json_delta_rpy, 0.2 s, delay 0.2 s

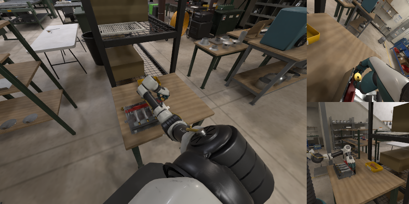R 449 -515 72, 0 0 -100, -36 -93 0, 17, tips 10 31 124, 25 62 125, 6 65 125, -10 41 58, -21 41 53. Base. Head -42 47. Camera 53 -59 682, 50 -46 -73, -67 -74 0

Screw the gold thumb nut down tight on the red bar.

{"arm": {"position": {"x": -0.4, "y": 0.9, "z": 0.3}, "rotation": {"roll": -0.1, "pitch": -0.1, "yaw": -3.3}, "grip": 0.02, "thumb": {"thumb_x": 1.9, "thumb_y": -0.5, "thumb_z": -0.3}}}
